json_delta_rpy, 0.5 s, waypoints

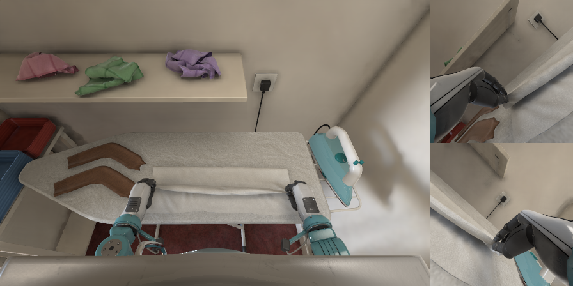R 333 -243 931, 56 0 -83, 83 0 56, 0, tips 16 36 124, 21 47 124, 4 44 124. L 336 204 931, 56 -1 -83, -83 0 -56, 0, tips 16 -47 124, 20 -60 124, 5 -50 125. Base. Head 0 54. Camera 97 0 1526, 58 0 -81, 0 -100 0

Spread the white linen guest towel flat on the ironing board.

{"right": {"position": {"x": -3.3, "y": 0.1, "z": -3.8}, "rotation": {"roll": 0.2, "pitch": -0.4, "yaw": 0.0}, "thumb": {"thumb_x": 2.8, "thumb_y": 28.8, "thumb_z": -13.0}, "index": {"index_x": -1.5, "index_y": -16.5, "index_z": -8.5}, "middle": {"middle_x": 1.2, "middle_y": -7.4, "middle_z": -4.3}}, "left": {"position": {"x": -3.7, "y": 0.6, "z": -3.8}, "rotation": {"roll": 0.0, "pitch": 0.1, "yaw": 0.0}, "thumb": {"thumb_x": 2.8, "thumb_y": -28.0, "thumb_z": -15.0}, "index": {"index_x": -0.4, "index_y": 16.1, "index_z": -6.3}, "middle": {"middle_x": 0.3, "middle_y": 10.3, "middle_z": -5.6}}}
